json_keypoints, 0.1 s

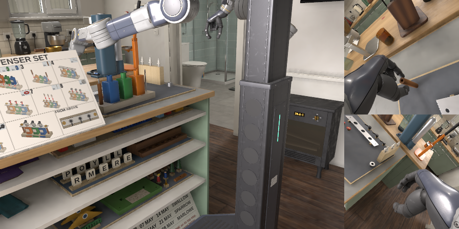R 388 -375 1146, 0 0 -100, 97 26 0, 34, tips 15 22 124, 24 72 126, 6 71 125, -10 40 66, -21 39 59. L 756 262 973, 0 0 -100, -98 -18 0, 10, tips 15 -29 124, 16 -64 126, 6 -44 74, -10 -40 66, -21 -40 59. Base. Camera -580 916 1247, 67 -67 -32, -71 -70 -3
{"right": {"points": [387.6, -375.4, 1266.1, 361.4, -382.2, 1146.1, 413.8, -368.1, 1146.1], "thumb": [14.9, 22.2, 124.2], "index": [23.7, 71.6, 125.6], "middle": [6.2, 71.4, 125.2], "ring": [-9.9, 40.1, 65.7], "little": [-21.1, 39.4, 59.1]}, "left": {"points": [756.3, 261.6, 1092.9, 741.0, 259.3, 972.9, 770.9, 264.7, 972.9], "thumb": [15.4, -28.6, 124.1], "index": [15.6, -64.3, 125.6], "middle": [6.1, -43.6, 74.4], "ring": [-9.7, -40.2, 65.9], "little": [-21.0, -39.5, 59.3]}, "base": [0.0, 0.0, 0.000]}

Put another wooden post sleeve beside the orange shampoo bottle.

{"right": {"points": [387.5, -375.5, 1266.1, 361.1, -382.2, 1146.1, 413.7, -368.1, 1146.2], "thumb": [15.1, 22.3, 124.2], "index": [23.6, 71.6, 125.6], "middle": [6.2, 71.5, 125.2], "ring": [-10.0, 40.0, 65.7], "little": [-21.5, 39.3, 58.5]}, "left": {"points": [756.3, 261.7, 1092.9, 743.5, 259.8, 973.0, 768.4, 264.3, 972.9], "thumb": [15.4, -31.2, 124.1], "index": [15.6, -58.7, 125.6], "middle": [5.7, -43.9, 74.0], "ring": [-9.8, -40.2, 66.0], "little": [-20.7, -39.5, 59.4]}, "base": [-0.2, -0.1, 0.000]}
